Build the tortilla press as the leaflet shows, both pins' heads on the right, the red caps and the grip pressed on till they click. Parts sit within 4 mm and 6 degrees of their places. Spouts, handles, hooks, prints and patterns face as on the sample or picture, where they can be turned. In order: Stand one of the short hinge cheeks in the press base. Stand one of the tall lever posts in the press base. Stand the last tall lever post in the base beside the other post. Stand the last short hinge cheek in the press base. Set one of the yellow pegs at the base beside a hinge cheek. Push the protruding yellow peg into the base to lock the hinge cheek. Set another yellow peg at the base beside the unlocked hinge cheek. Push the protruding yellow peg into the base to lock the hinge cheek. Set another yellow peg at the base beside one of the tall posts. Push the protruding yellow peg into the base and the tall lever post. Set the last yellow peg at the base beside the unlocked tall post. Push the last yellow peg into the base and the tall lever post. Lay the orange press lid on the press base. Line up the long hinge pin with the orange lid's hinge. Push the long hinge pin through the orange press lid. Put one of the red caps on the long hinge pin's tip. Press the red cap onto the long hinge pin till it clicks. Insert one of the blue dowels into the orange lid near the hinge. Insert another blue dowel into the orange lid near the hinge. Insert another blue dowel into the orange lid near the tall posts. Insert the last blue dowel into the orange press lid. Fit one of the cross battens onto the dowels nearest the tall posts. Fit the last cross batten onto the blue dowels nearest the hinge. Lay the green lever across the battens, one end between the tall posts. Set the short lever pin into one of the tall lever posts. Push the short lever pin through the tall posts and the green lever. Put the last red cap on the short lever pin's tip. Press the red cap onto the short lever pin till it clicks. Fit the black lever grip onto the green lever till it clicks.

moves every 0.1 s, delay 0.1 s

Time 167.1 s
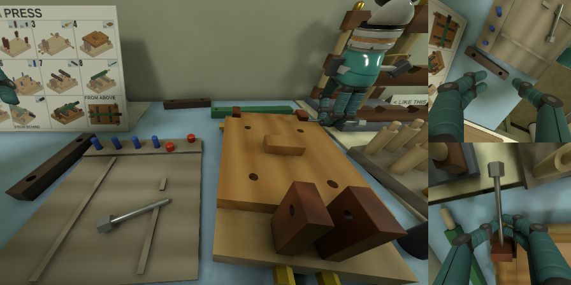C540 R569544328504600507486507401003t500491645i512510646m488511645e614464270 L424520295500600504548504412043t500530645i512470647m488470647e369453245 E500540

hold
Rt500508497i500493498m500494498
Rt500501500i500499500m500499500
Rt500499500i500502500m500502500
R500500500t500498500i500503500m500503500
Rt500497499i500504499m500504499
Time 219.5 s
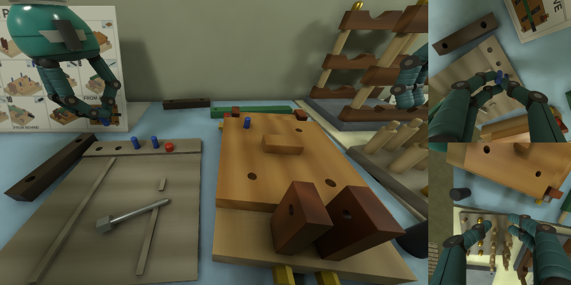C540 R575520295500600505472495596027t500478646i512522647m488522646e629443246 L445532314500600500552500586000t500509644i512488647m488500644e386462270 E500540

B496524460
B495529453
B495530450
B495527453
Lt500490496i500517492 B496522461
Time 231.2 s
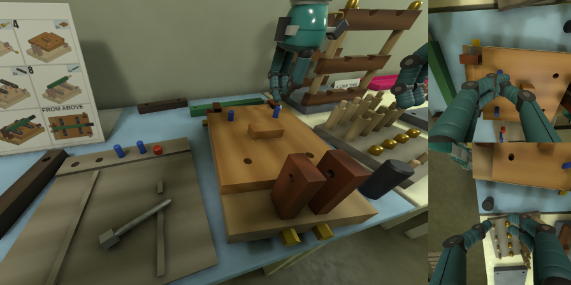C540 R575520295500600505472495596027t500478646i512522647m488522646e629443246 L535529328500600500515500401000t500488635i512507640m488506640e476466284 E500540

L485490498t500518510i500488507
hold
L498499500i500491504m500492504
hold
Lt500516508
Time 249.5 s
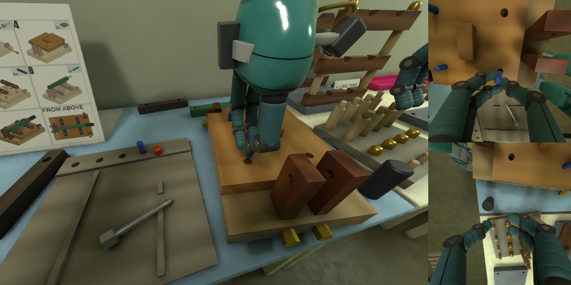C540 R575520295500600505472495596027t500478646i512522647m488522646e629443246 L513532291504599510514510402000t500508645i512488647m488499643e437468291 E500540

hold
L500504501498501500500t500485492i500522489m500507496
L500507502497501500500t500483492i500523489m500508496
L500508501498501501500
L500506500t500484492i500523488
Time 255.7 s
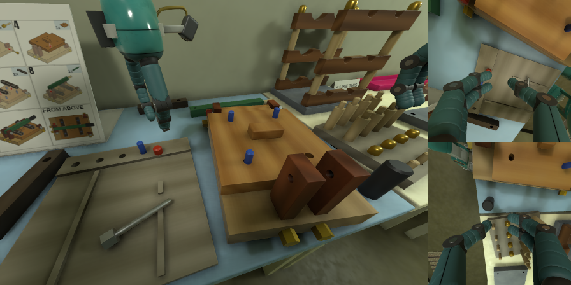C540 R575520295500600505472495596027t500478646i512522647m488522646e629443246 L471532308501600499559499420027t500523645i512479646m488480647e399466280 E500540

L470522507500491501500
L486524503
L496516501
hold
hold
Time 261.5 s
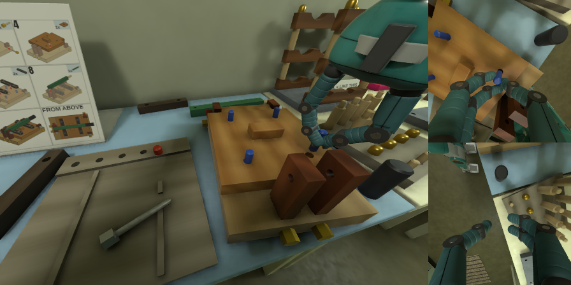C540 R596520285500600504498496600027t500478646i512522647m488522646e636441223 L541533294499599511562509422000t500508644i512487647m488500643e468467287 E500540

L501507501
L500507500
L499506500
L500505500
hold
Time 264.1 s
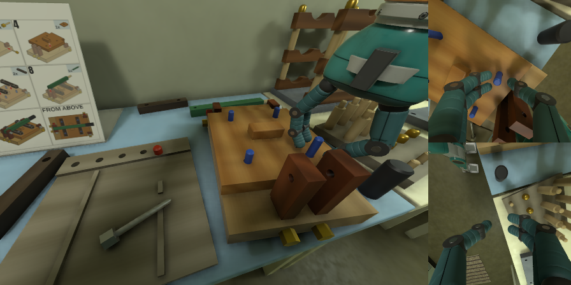C540 R596520285500600504498496600027t500478646i512522647m488522646e636441223 L541536294496599509561510421026t500522646i512479647m488479646e469468287 E500540

L498482503499500500500
L496484508496499499500
L494491513494499498500
L493498517493499498500
L495503514494500498500
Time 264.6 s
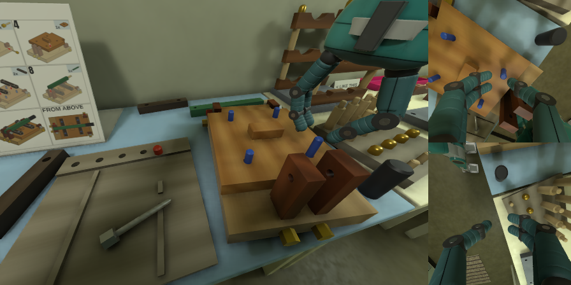C540 R596520285500600504498496600027t500478646i512522647m488522646e636441223 L539529298498600503562503421026t500522646i512479647m488479646e466466288 E500540

L498507505
L500509500
L500510499t500501500
L500512499
L500514500t500503501
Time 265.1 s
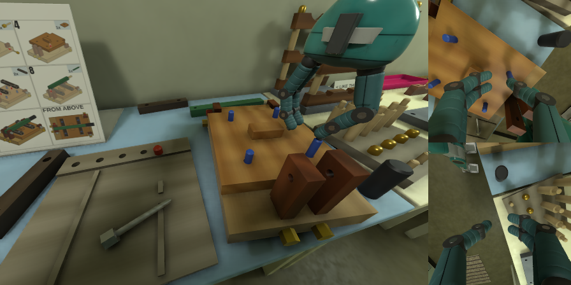C540 R596520285500600504498496600027t500478646i512522647m488522646e636441224 L538532301501600499562499421023t500519644i512479647m488479646e465469288 E500540

L500515500t500505502
L499515500t500506503
L499513500t500506503
L499511500501499501500t500507503
Lt500508504
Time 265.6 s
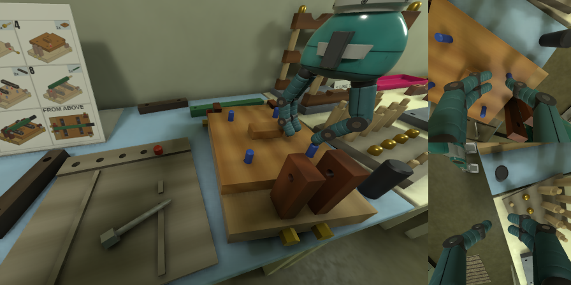C540 R596520285500600504498496600027t500478646i512522647m488522646e636441224 L538535300501600498562498421022t500518643i512479647m488479646e465470288 E500540

Lt500509504
Lt500510504
L499506501t500518504i500493500m500493500
L499496501t500520504
L491488499t500520503
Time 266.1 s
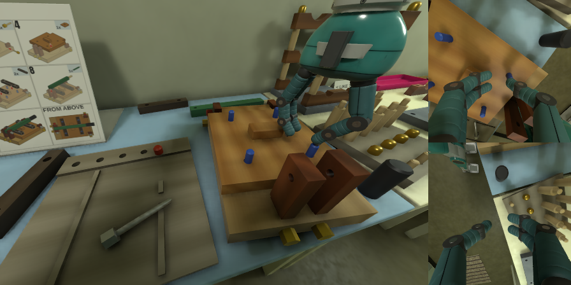C540 R596520285500600504498496600027t500478646i512522647m488522646e636441224 L538534301501600498562498422031t500524645i512476647m488477646e465469288 E500540

L477483497502498501500t500507500
L461486497501495500500t500495498
L449496496500491499500t500491498
L442503495499488499500
L441505494499487499500
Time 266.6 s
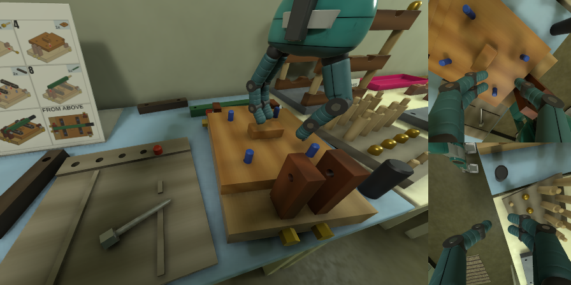C540 R596520285500600504498496600027t500478646i512522647m488522646e636441223 L516529299502600500571499430042t500531646i512472647m488473647e441467292 E500540

L441504494500486499500t500498500
L441505494499484499500
L442505494499483498500
L442505495499483498500
L442505495499483499500
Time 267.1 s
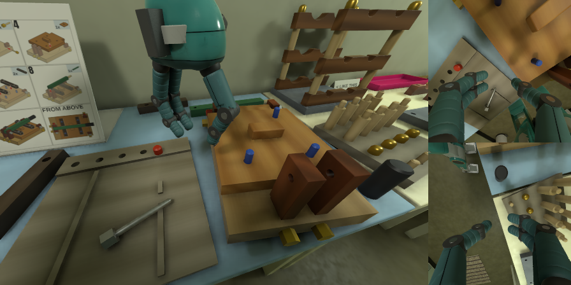C540 R596520285500600504498496600027t500478646i512522647m488522646e636441223 L487531296505600501587496451040t500529646i512472647m488472647e408468284 E500540

L442505494499482499500
L442505494499482498500
L442505495498482498500
L442505495498483498500
L442505495499484498500
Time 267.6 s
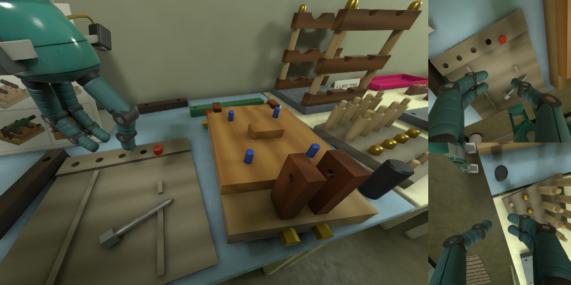C540 R596520285500600504498496600027t500478646i512522647m488522646e636441223 L452534292509600501599492486040t500529646i512472647m488472647e379464263 E500540

L441505495499485499500
L442506495498486499500
L443508495499487498500
L445513495499489499500
L457518496499492500500
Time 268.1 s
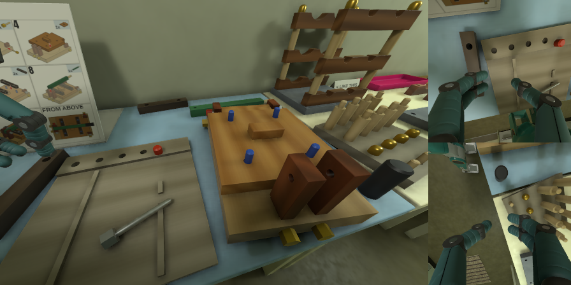C540 R596520285500600504498496600027t500478646i512522647m488522646e636441223 L420538289511599502599489512040t500529646i512472647m488472647e365456237 E500540

L476524498
L490521500500499500500
hold
L500502500
hold
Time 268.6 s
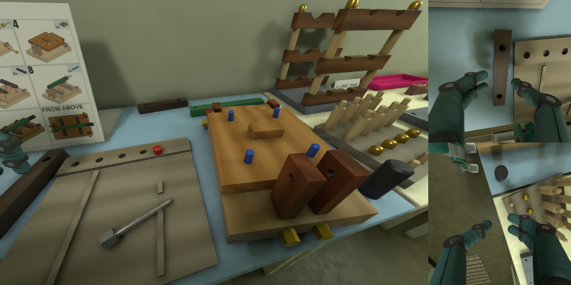C540 R596520285500600504498496600027t500478646i512522647m488522646e636441223 L413546289511599502598489515040t500529646i512472647m488472647e364457235 E500540

hold
L502508500
L503515500
L502516500
L502514500e501505505
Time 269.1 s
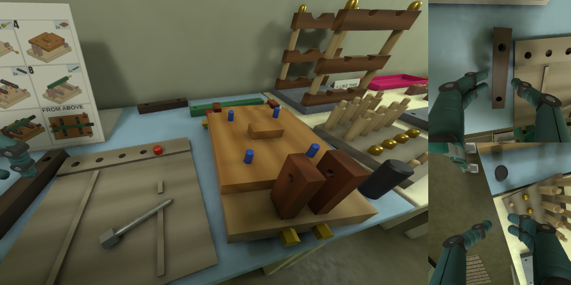C540 R596520285500600504498496600027t500478646i512522647m488522646e636441223 L414550289511599502598489515040t500529646i512472647m488472647e364460237 E500540

L502514500500499500500e502505506
L502512500
L501507500
hold
hold
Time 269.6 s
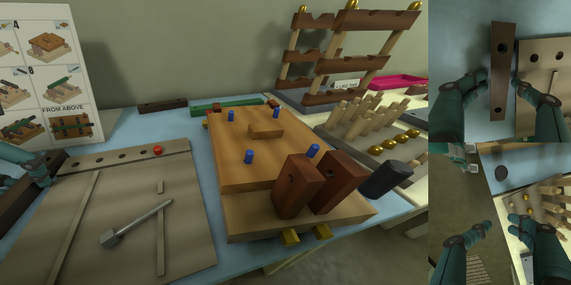C540 R596520285500600504498496600027t500478646i512522647m488522646e636441223 L415555289511599502598489516040t500529645i512472647m488472647e365462239 E500540

L499501500500500500500t500496500i500505500m500504500
Lt500495500m500505500
Li500505500
Lt500495500i500505500m500505500
Lt500495500i500505500m500505500
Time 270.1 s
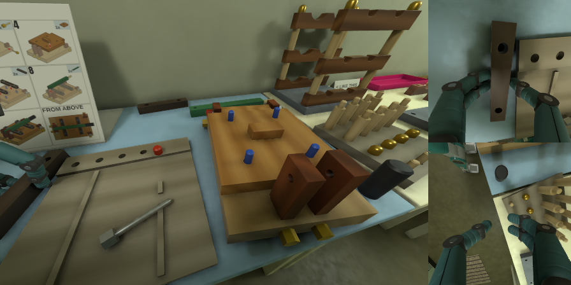C540 R596520285500600504498496600027t500478646i512522647m488522646e636441223 L414556289511599502598489516030t500524646i512477647m488477647e365462238 E500540

Lt500495500i500505500m500505500
Lt500492497i500506498m500506498
Lt500474488i500520492m500520492
Lt500459474i500533483m500532484
Lt500456470i500537480m500536481
Lm500537481
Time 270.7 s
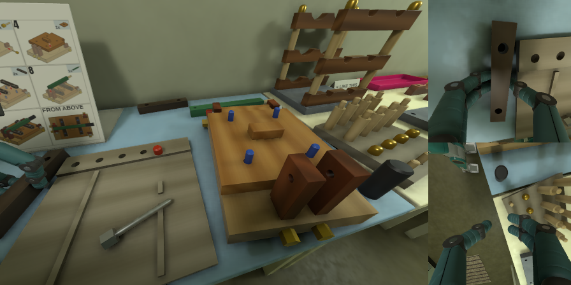C540 R596520285500600504498496600027t500478646i512522647m488522646e636441223 L414556289511599502598489516023t500520644i512480647m488480646e365462238 E500540

Lt500459472m500537480
Li500538479
Lt500459473
hold
L500498500
L500490500
L500481500
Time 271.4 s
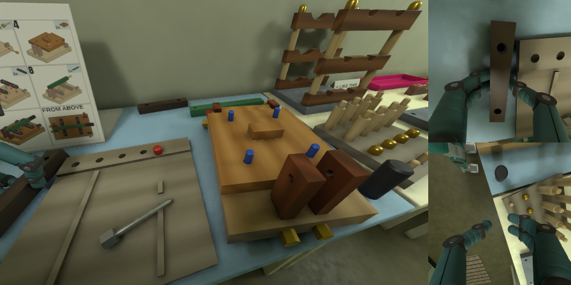C540 R596520285500600504498496600027t500478646i512522647m488522646e636441223 L414554289511599502598489516023t500519644i512480646m488480646e365461238 E500540

L500471500
L500465500
L500468500
L500477500
L500488500
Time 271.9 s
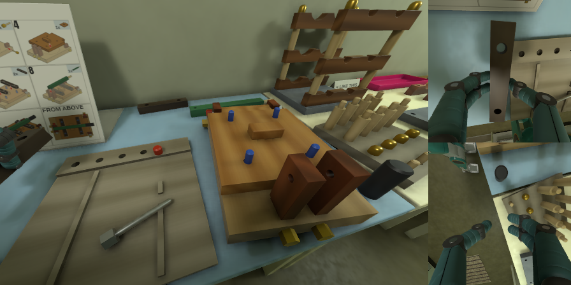C540 R596520285500600504498496600027t500478646i512522647m488522646e636441223 L414539289511599502598489516023t500519644i512480646m488480646e364454234 E500540

hold
hold
hold
B501498496
B502492485
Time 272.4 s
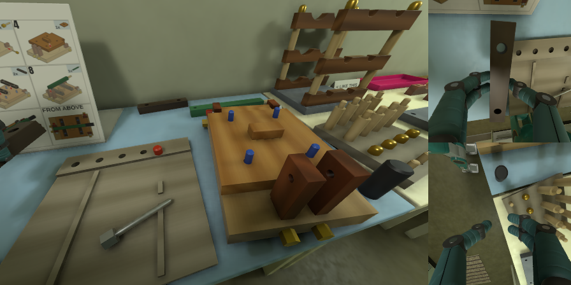C540 R596520285500600504498496600027t500478646i512522647m488522646e637441224 L414537289511599502598489516023t500519644i512480646m488480646e364453234 E500540

B505483471
B507476457
B508471449
B508470446
B507472449
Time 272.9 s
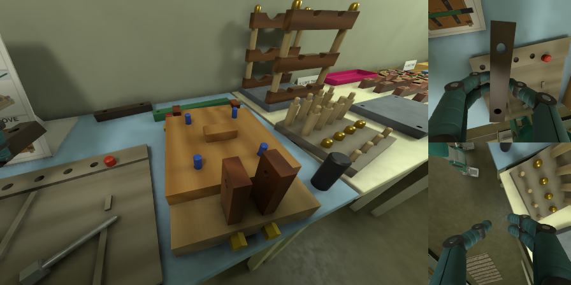C540 R596520285500600504498496600027t500478646i512522647m488522646e634441225 L414537289511599502598489516023t500519644i512480646m488480646e362453230 E500540

B506477457
B504483470
B502492485
hold
hold
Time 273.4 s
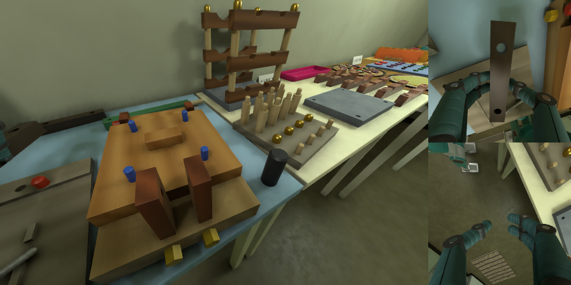C540 R596520285500600504498496600027t500478646i512522647m488522646e636441223 L414537289511599502598489516023t500519644i512480646m488480646e364453234 E500540

Lt500460474m500538479
hold
hold
hold
hold
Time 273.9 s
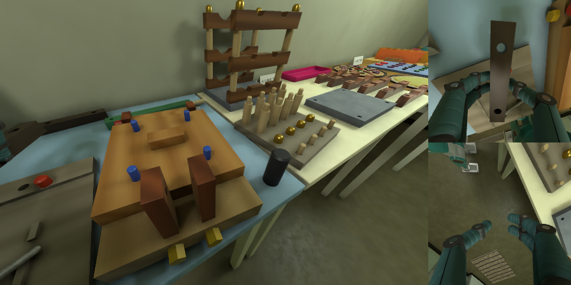C540 R596520285500600504498496600027t500478646i512522647m488522646e636441223 L414537289511599502598489516023t500519644i512480646m488480646e364453234 E500540

hold
hold
L510495493500502500500
L521489486500505500500
L535486486500514501500
